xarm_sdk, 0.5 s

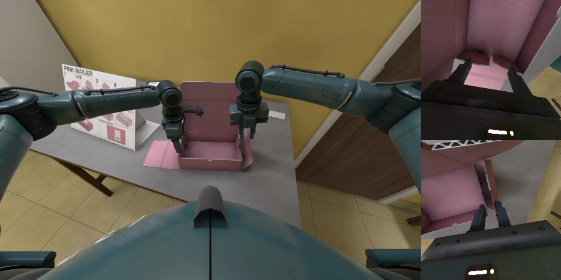R 454 -129 983, -1 -15 -99, -4 -99 15, 24. L 478 119 923, 1 0 -100, -100 2 -1, 79. Base. Head 0 48. Camera 105 0 1342, 67 0 -74, 0 -100 0
right.set_servo_cartesian([453.9, -129.4, 982.6, 171.6, 0.2, -2.6])
right.set_gripper_position(184)
left.set_servo_cartesian([478.3, 118.5, 923.4, -179.5, -0.2, -90.9])
left.set_gripper_position(614)
base.move(0.0, 0.0, 0.0)
head.move(0.0, 47.9)

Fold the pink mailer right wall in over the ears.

right.set_servo_cartesian([451.6, -212.9, 987.2, 186.8, 0.6, -2.6])
right.set_gripper_position(462)
left.set_servo_cartesian([478.4, 119.9, 909.4, -180.3, 0.1, -90.7])
left.set_gripper_position(618)
base.move(0.0, 0.1, 0.0)
